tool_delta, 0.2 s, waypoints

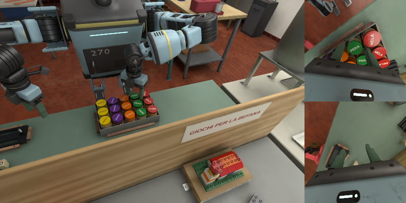R -396 476 394, 0 100 -1, 91 0 -41, 61. L -55 553 581, 0 100 0, 91 0 -41, 60. Base. Camera 631, 4 72 70, 100 -6 0

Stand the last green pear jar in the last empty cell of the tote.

R500500500 L506515472500500500500
